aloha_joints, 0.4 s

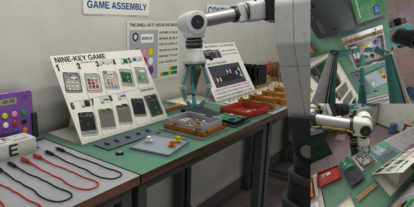R joints 109 46 -108 107 -81 81 105, 471 -143 863, -6 0 -100, -69 72 5, 16, tips 0 -15 199, 12 7 200, -13 7 200. Torso joints 269. Camera -253 887 1151, 65 -73 -22, -75 -67 1
[1.911, 0.806, -1.885, 1.876, -1.408, 1.418, 1.829, 0.09, 0.000, -0.015, 0.199, 0.012, 0.007, 0.200, -0.013, 0.007, 0.200, 0.269]

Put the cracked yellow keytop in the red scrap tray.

[1.899, 0.819, -1.894, 1.900, -1.423, 1.405, 1.889, 0.09, 0.000, -0.015, 0.199, 0.012, 0.008, 0.200, -0.013, 0.007, 0.200, 0.269]
